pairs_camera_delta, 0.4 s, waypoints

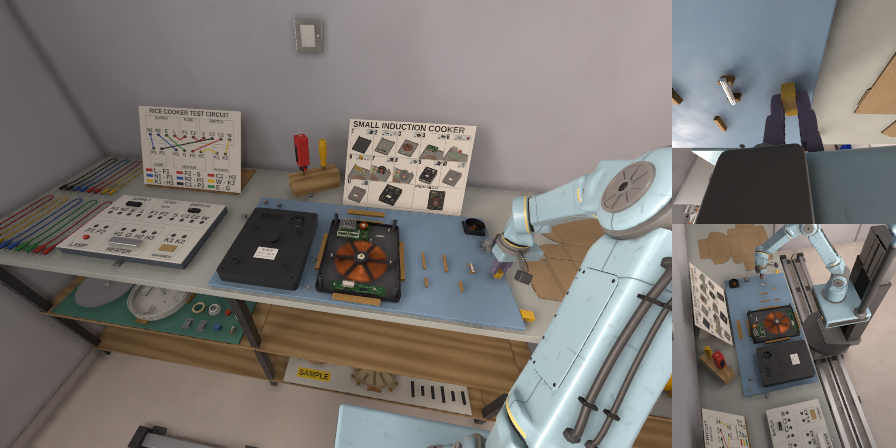R 434 123 703, -1 75 66, 100 -3 4, 13. Base. Camera 597, 0 -74 -67

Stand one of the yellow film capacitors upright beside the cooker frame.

position x=-62 y=-41 z=-9 rotation rx=+0.3 ry=-8.5 rz=-7.7 grip=-13
